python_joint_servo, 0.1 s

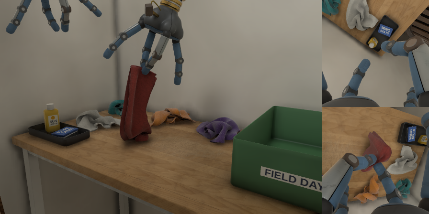R joints 22 4 -40 86 24 -97 -34, 476 -28 256, -24 31 -92, 62 78 10, 1, tips 0 -10 179, 115 0 177, -3 11 179, -116 0 177. L joints -8 -23 7 130 2 -95 78, 410 248 379, 20 0 -98, -25 -97 -5, 41, tips 0 30 179, 146 0 158, 0 -30 179, -144 0 160. Torso joints 829. Base. Camera -181 -481 339, 83 50 -25, 52 -86 0
right.servo_j([0.391, 0.072, -0.706, 1.506, 0.425, -1.697, -0.587])
right.gripper.move(0.001)
right.move_thumb(0.000, -0.010, 0.179)
right.move_index(0.115, 0.000, 0.177)
right.move_middle(-0.003, 0.011, 0.179)
right.move_ring(-0.116, 0.000, 0.177)
left.servo_j([-0.140, -0.408, 0.114, 2.263, 0.035, -1.649, 1.358])
left.gripper.move(0.041)
left.move_thumb(0.000, 0.030, 0.179)
left.move_index(0.146, 0.000, 0.158)
left.move_middle(0.000, -0.030, 0.179)
left.move_ring(-0.144, 0.000, 0.160)
torso.move(0.829)
base.move(0.000, 0.000, 0.000)

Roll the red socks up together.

right.servo_j([0.410, 0.046, -0.692, 1.497, 0.396, -1.691, -0.628])
right.gripper.move(0.000)
right.move_thumb(0.000, 0.013, 0.163)
right.move_middle(0.000, -0.023, 0.154)
left.gripper.move(0.040)
left.move_ring(-0.147, 0.000, 0.157)
